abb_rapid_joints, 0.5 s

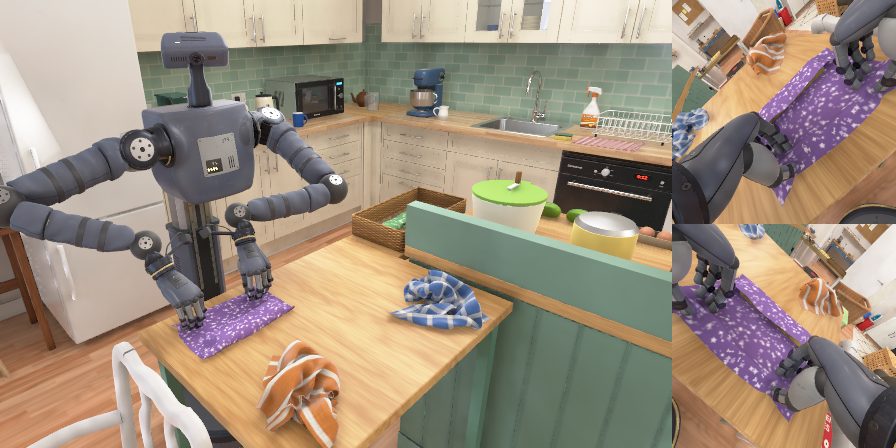R joints 14 82 -55 134 19 -44 66, 367 -275 15, 0 5 -100, 98 19 1, 18, tips 15 27 124, 21 57 126, 4 62 125, -12 58 122, -27 60 110. L joints 61 6 -101 112 21 -89 97, 370 -107 15, -1 -6 -100, -97 23 -1, 19, tips 15 -27 124, 21 -59 126, 4 -63 125, -13 -57 122, -28 -61 109. Torso joints 750. Base. Camera 1286 -700 679, -64 66 -40, 72 69 -2
T_ROB_R: MoveAbsJ [14.1,81.5,-54.7,134.3,18.6,-44.4,66.5], vmax, fine, tool0;
T_ROB_R: g_MoveTo 17.8;
T_ROB_R: Set_thumb [15.4,27.0,124.4];
T_ROB_R: Set_index [20.9,57.3,125.8];
T_ROB_R: Set_middle [4.0,62.3,125.0];
T_ROB_R: Set_ring [-12.4,57.8,121.9];
T_ROB_R: Set_little [-27.4,59.9,109.5];
T_ROB_L: MoveAbsJ [61.1,6.3,-101.0,111.5,20.7,-89.3,97.3], vmax, fine, tool0;
T_ROB_L: g_MoveTo 19.4;
T_ROB_L: Set_thumb [14.6,-26.6,124.5];
T_ROB_L: Set_index [20.9,-59.1,125.6];
T_ROB_L: Set_middle [4.1,-63.0,124.9];
T_ROB_L: Set_ring [-12.8,-56.8,122.1];
T_ROB_L: Set_little [-27.5,-60.7,109.0];
Set_torso [749.6];
Set_base [0.0,0.0,0.0];

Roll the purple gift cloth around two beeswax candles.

T_ROB_R: MoveAbsJ [14.7,80.3,-54.7,132.9,19.3,-44.5,65.4], vmax, fine, tool0;
T_ROB_R: g_MoveTo 0.0;
T_ROB_R: Set_thumb [14.7,36.8,124.6];
T_ROB_R: Set_index [20.9,46.8,125.1];
T_ROB_R: Set_middle [4.0,52.9,125.2];
T_ROB_R: Set_ring [-12.5,47.2,121.1];
T_ROB_R: Set_little [-27.8,50.0,109.6];
T_ROB_L: MoveAbsJ [61.1,6.4,-100.9,110.2,20.7,-88.2,96.6], vmax, fine, tool0;
T_ROB_L: g_MoveTo 0.1;
T_ROB_L: Set_thumb [14.7,-37.3,124.8];
T_ROB_L: Set_index [21.0,-48.0,124.9];
T_ROB_L: Set_middle [4.1,-54.4,125.2];
T_ROB_L: Set_ring [-12.8,-47.0,121.9];
T_ROB_L: Set_little [-27.6,-51.0,109.1];
